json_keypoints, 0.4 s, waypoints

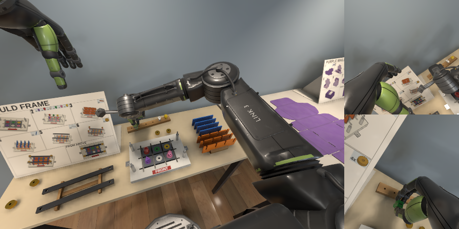R 552 30 94, 0 0 -100, 99 -11 0, 12, tips 15 32 124, 24 58 126, 6 60 125, -10 41 57, -21 41 52. L 443 128 424, 0 0 -100, -100 0 0, 96, tips 15 12 123, 21 -106 124, 4 -106 125, -13 -107 122, -28 -104 102. Base. Camera 103 -23 545, 70 -22 -68, -29 -96 0
{"right": {"points": [552.1, 29.4, 213.8, 535.8, 31.4, 93.9, 567.3, 27.9, 93.7], "thumb": [15.0, 32.1, 124.3], "index": [24.4, 58.0, 125.7], "middle": [6.2, 59.6, 125.3], "ring": [-9.7, 41.1, 57.2], "little": [-21.5, 40.9, 51.6]}, "left": {"points": [443.2, 128.5, 544.0, 384.9, 128.3, 424.1, 500.9, 128.4, 423.9], "thumb": [15.1, 12.0, 123.1], "index": [21.1, -105.7, 124.2], "middle": [4.0, -106.2, 125.3], "ring": [-12.5, -106.9, 121.5], "little": [-28.1, -104.4, 102.2]}, "base": [0.0, 0.0, 0.000]}

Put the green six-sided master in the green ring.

{"right": {"points": [471.7, -20.7, 228.0, 461.5, -16.8, 108.1, 480.0, -24.3, 107.9], "thumb": [16.0, 43.6, 121.3], "index": [22.5, 51.5, 123.7], "middle": [5.8, 55.4, 123.7], "ring": [-10.7, 42.5, 55.8], "little": [-21.1, 41.0, 51.4]}, "left": {"points": [443.4, 128.6, 543.9, 385.1, 128.4, 424.1, 501.1, 128.5, 423.8]}, "base": [0.0, -0.1, 0.000]}
